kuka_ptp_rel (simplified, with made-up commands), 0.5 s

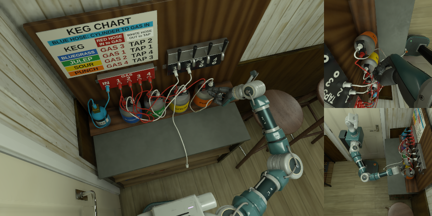R joints 62 59 -47 83 -82 78 -37, 636 -254 1115, 53 80 -26, -18 -19 -96, 0, tips 15 42 124, 24 50 125, 7 50 126, -10 41 61, -22 40 55. Torso joints 758. Base. Camera 129 40 2057, 42 -5 -91, -11 -99 0

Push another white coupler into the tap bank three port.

PTP_REL {A1 -11.85, A2 12.74, A3 1.93, A4 14.43, A5 5.18, A6 -9.10, A7 0.43}
SET_thumb({thumb_x 2.1, thumb_y 13.6, thumb_z -5.5})
SET_index({index_x -1.6, index_y -6.9, index_z -2.9})
SET_middle({middle_x -0.6, middle_y -6.4, middle_z -3.6})
SET_ring({ring_x 0.2, ring_y 0.9, ring_z -3.4})
SET_little({little_x -0.1, little_y 0.0, little_z -1.9})
